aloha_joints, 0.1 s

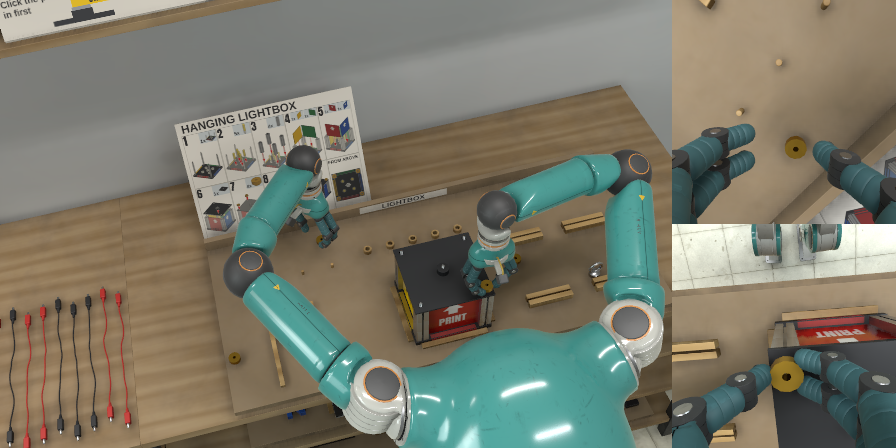R joints 124 54 -58 129 -67 98 -162, 327 -60 163, 0 0 -100, 2 100 0, 16, tips 0 -17 145, 12 16 146, -12 17 146. L joints 124 65 -90 76 -74 87 74, 611 247 94, -1 0 -100, 80 60 -1, 44, tips 0 31 145, 12 -30 147, -12 -30 147. Torso joints 361. Base. Camera -558 350 1549, 63 -8 -77, -22 -97 -8
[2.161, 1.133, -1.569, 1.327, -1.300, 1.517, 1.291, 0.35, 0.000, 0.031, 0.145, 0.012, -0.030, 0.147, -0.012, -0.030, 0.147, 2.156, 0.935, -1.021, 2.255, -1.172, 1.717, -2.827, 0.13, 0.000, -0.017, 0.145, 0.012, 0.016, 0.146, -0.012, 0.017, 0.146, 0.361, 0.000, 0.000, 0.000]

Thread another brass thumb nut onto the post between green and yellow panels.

[2.153, 1.032, -1.619, 1.179, -1.288, 1.473, 1.346, 0.35, 0.000, 0.031, 0.145, 0.012, -0.030, 0.147, -0.012, -0.030, 0.147, 2.155, 0.934, -1.022, 2.256, -1.173, 1.716, -2.826, 0.01, 0.000, -0.011, 0.143, 0.012, 0.012, 0.145, -0.012, 0.014, 0.146, 0.361, 0.000, 0.000, 0.000]
